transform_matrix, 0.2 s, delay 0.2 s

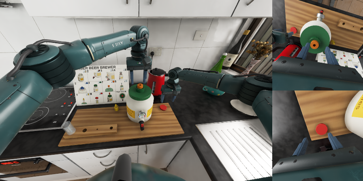R 555 -282 89, 1 0 -100, 1 100 0, 69. L 522 -68 282, 1 0 -100, 0 100 0, 53. Base. Camera 115 -11 534, 79 -9 -61, -11 -99 0
right matrix: -1.000 0.006 0.006 0.555 0.006 1.000 0.002 -0.282 -0.006 0.002 -1.000 0.089; gripper: 0.069
left matrix: -1.000 0.004 0.008 0.522 0.004 1.000 -0.003 -0.068 -0.008 -0.003 -1.000 0.282; gripper: 0.053
base: 0.000 0.000 0.000

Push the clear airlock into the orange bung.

right matrix: -1.000 0.007 0.005 0.555 0.007 1.000 -0.001 -0.281 -0.005 -0.001 -1.000 0.089
left matrix: -1.000 0.002 0.007 0.497 0.002 1.000 -0.005 0.024 -0.007 -0.005 -1.000 0.265; gripper: 0.060
